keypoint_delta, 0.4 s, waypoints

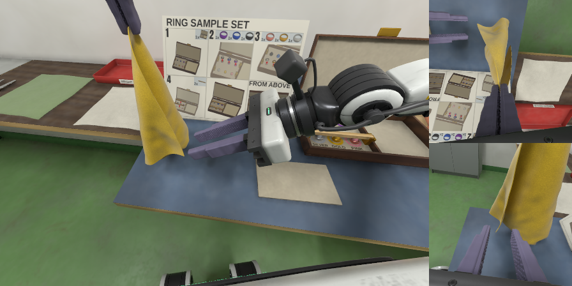R -32 251 215, -84 53 15, 17 0 99, 36. L -122 57 281, -4 94 34, -99 0 -10, 2. Base. Head -7 49. Camera 374, 0 75 66, 100 0 0

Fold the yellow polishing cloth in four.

R465519499 L500500500495500499504500500 B500500500
